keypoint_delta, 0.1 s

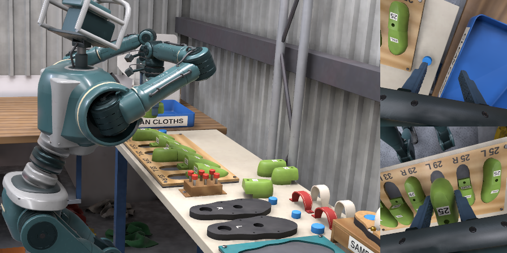R -104 472 2075, 0 100 0, -34 0 94, 41. L -148 462 2379, 1 100 0, -43 0 90, 60. Base. Camera 633, 1 24 97, 100 -5 0

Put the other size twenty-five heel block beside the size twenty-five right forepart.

R500500500497500509503500491 L500500500 B502521500
